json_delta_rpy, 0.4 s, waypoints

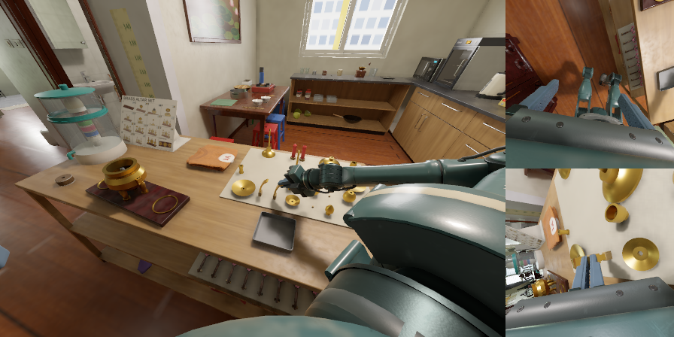R 420 -437 94, 77 6 -63, -56 -40 -72, 4. L 314 160 360, 0 0 -100, 0 -100 0, 110. Base. Head -37 36. Camera 99 -53 522, 65 -49 -59, -60 -80 0

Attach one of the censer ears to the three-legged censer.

{"right": {"position": {"x": 5.1, "y": 7.9, "z": 84.8}, "rotation": {"roll": 0.0, "pitch": -0.1, "yaw": 0.0}, "grip": 0.00}, "left": {"position": {"x": -0.1, "y": 0.1, "z": 0.1}}, "head": {"pan": 0.1, "tilt": 0.0}}
